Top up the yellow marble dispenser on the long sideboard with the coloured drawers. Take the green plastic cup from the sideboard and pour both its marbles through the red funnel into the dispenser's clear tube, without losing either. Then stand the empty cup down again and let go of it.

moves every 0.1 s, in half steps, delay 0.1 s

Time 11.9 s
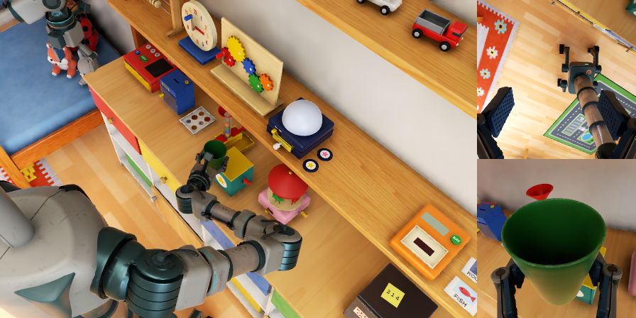C556 R488778444530530590593513465064e533737346 L396700463500600500593500462096e328673431

R434476574502494504500
R435476569502496504500
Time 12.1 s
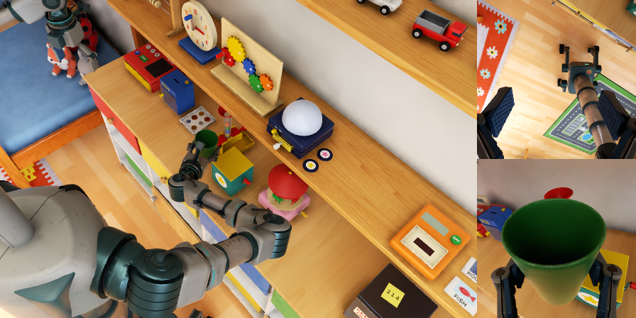C556 R481776453528530591593514467064e527737354 L396700463500600500593500462096e328673431

R439474563501496503500
R442472555501496503500
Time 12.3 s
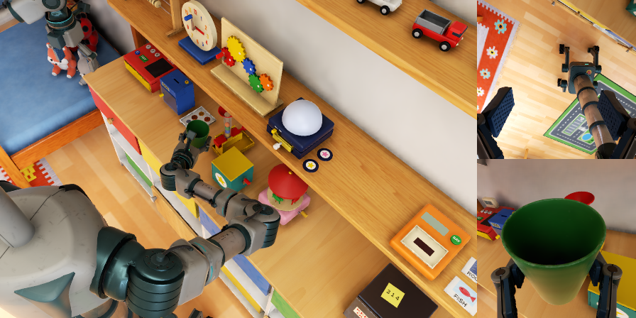C556 R473773461527530592593516468064e521738361 L396700463500600500593500462096e328673431

R448474545
R457476536502498501500
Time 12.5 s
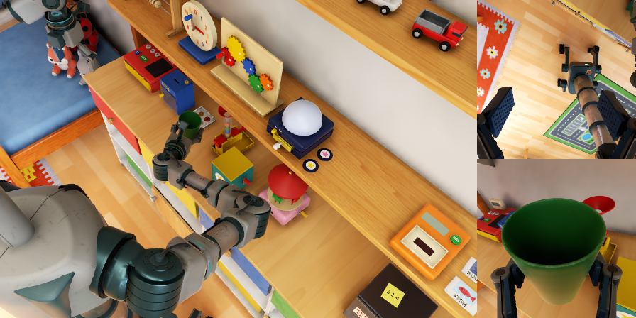C556 R467771467525530592594516469064e515737366 L396700463500600500593499462096e328673431

R468480527502498501500
R475484519
